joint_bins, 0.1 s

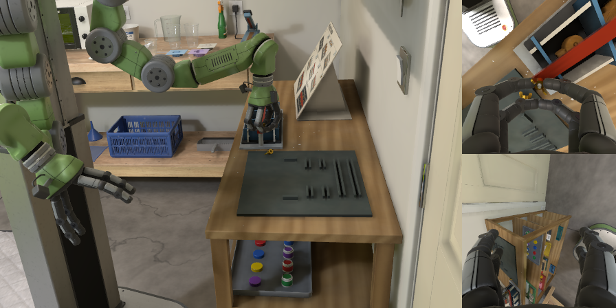R joints 56 -15 -5 145 162 143 -117, 334 -313 129, 56 22 -80, -73 -32 -60, 126, tips 18 -74 147, 18 74 147, -18 74 147, -18 -74 147. L joints 20 -17 61 63 128 137 -4, 448 336 62, -1 0 -100, 36 93 0, 9, tips 18 13 130, 18 -13 130, -18 -6 130, -18 6 130. Torso joints 791. Base. Camera 937 -977 640, -38 82 -42, 92 39 -6

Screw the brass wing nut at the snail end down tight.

128 128 128 128 128 128 128 255 128 128 128 128 128 128 128 128 128 128 128 128 127 122 136 125 130 124 87 0 128 128 128 128 128 128 128 128 128 128 128 128 128 128 128 128
